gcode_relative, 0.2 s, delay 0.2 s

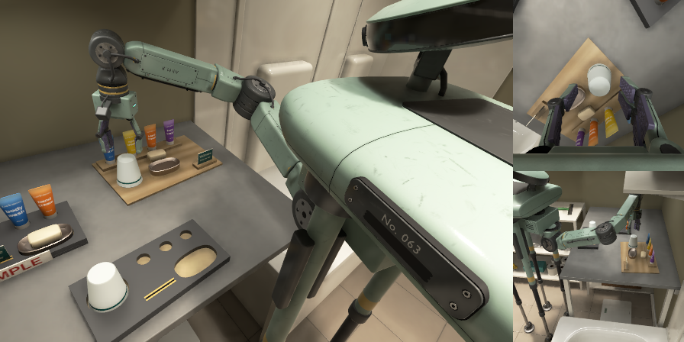R 617 382 978, 0 0 -100, 40 92 0, 69. Base. Camera -92 371 1408, 70 -41 -58, -40 -90 14

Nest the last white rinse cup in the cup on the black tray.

G91 G1 X-0.2 Y0.3 Z-1.7
